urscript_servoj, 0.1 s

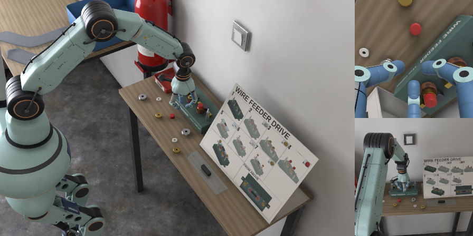R joints 9 36 88 2 47 -23, 535 -91 99, 1 0 -100, 98 22 0, 26, tips 0 -23 145, 17 10 145, -17 10 145. Torso joints 269. Base. Camera -75 -1178 1361, 32 60 -73, 88 -47 1
servoj([0.1628, 0.6300, 1.5412, 0.0300, 0.8241, -0.4040])
rq_move(209)
set_thumb([0.000, -0.023, 0.145])
set_index([0.017, 0.010, 0.145])
set_middle([-0.017, 0.010, 0.145])
set_torso([0.269])
set_base([0.000, 0.000, 0.0000])

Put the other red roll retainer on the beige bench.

servoj([0.1838, 0.6960, 1.3342, 0.0223, 0.9725, -0.5135])
rq_move(190)
set_thumb([0.000, -0.026, 0.146])
set_index([0.023, 0.013, 0.146])
set_middle([-0.023, 0.013, 0.147])
